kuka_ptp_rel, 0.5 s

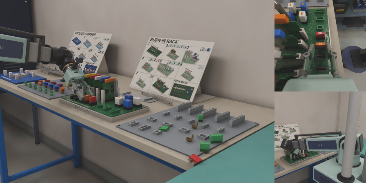R joints -18 78 47 48 -47 -95 111, 566 -9 47, 0 -77 -64, -100 0 1, 35. Torso joints 679. Base. Camera -149 -1077 390, 67 70 -25, 73 -69 0

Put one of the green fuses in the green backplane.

PTP_REL {A1 0.86, A2 7.95, A3 -3.1, A4 -3.2, A5 0.66, A6 -4.29, A7 -6.56}
